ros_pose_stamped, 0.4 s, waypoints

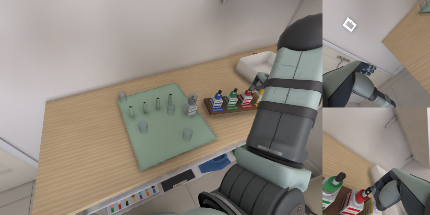R 340 -699 136, 29 -17 -94, 65 -68 33, 0, tips 17 37 68, 14 40 105, 5 36 63, -8 33 56. L 457 325 204, 0 0 -100, -100 0 0, 81, tips 13 10 103, 18 -89 104, 3 -89 105, -11 -90 102. Base. Head -33 48. Camera 119 -44 600, 56 -36 -75, -54 -84 0
right_pose: {position: {x: 0.3399, y: -0.6987, z: 0.1360}, orientation: {x: 0.911, y: 0.374, z: 0.104, w: 0.138}}
right_gripper: {position: 0.0000}
right_thumb: {thumb_x: 0.0175, thumb_y: 0.0372, thumb_z: 0.0675}
right_index: {index_x: 0.0144, index_y: 0.0403, index_z: 0.1047}
right_middle: {middle_x: 0.0052, middle_y: 0.0365, middle_z: 0.0626}
right_ring: {ring_x: -0.0083, ring_y: 0.0334, ring_z: 0.0559}
left_pose: {position: {x: 0.4570, y: 0.3253, z: 0.2038}, orientation: {x: 0.707, y: -0.707, z: -0.001, w: 0.000}}
left_gripper: {position: 0.0806}
left_thumb: {thumb_x: 0.0126, thumb_y: 0.0103, thumb_z: 0.1033}
left_index: {index_x: 0.0177, index_y: -0.0890, index_z: 0.1043}
left_middle: {middle_x: 0.0034, middle_y: -0.0895, middle_z: 0.1053}
left_ring: {ring_x: -0.0106, ring_y: -0.0901, ring_z: 0.1021}
base: {forward: 0.0000, left: 0.0000, turn_left: 0.000}
head: {pan: -0.574, tilt: 0.845}

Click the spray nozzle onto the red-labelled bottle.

right_pose: {position: {x: 0.3385, y: -0.6976, z: 0.1290}, orientation: {x: 0.911, y: 0.373, z: 0.104, w: 0.138}}
right_thumb: {thumb_x: 0.0174, thumb_y: 0.0371, thumb_z: 0.0675}
right_index: {index_x: 0.0147, index_y: 0.0400, index_z: 0.1042}
right_middle: {middle_x: 0.0052, middle_y: 0.0366, middle_z: 0.0628}
right_ring: {ring_x: -0.0083, ring_y: 0.0334, ring_z: 0.0565}
left_pose: {position: {x: 0.4568, y: 0.3257, z: 0.2038}, orientation: {x: 0.707, y: -0.707, z: -0.001, w: 0.001}}
base: {forward: -0.0001, left: 0.0001, turn_left: 0.000}
